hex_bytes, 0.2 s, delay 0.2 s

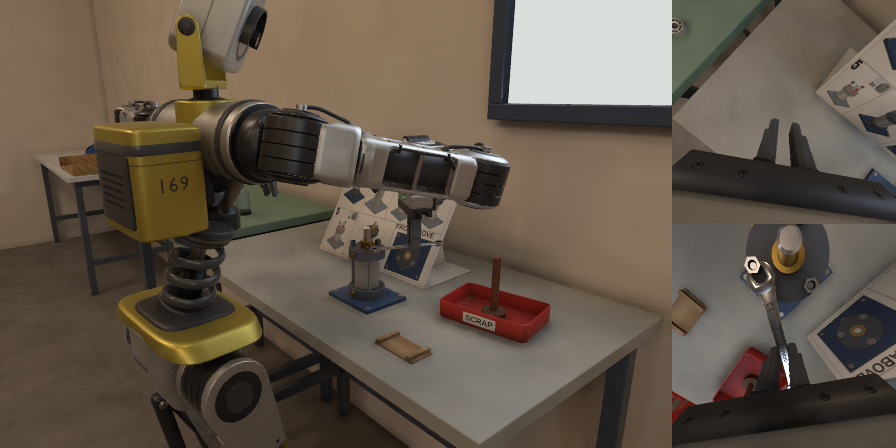R 168 337 1051, 0 100 0, -12 0 99, 12. L -190 276 1367, 17 91 37, 91 0 -42, 16. Base. Camera 473, 0 26 96, 100 2 0

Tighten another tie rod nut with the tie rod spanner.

82C8087FA8047F878FFEE800800800800800800DA4800800800
